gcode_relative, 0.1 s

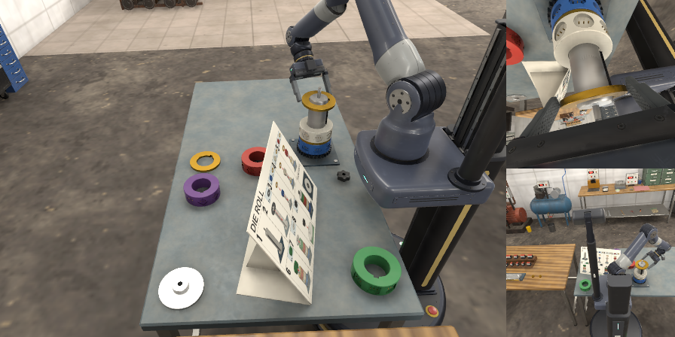R 267 -282 230, -20 70 -68, -96 -29 -1, 106. Base. Camera 495 778 815, 0 -76 -65, -100 3 -4

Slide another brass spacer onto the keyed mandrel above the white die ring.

G91 G1 X-0.3 Y0.1 Z-2.1 A0.1 B0.2 C-1.2 S98.7
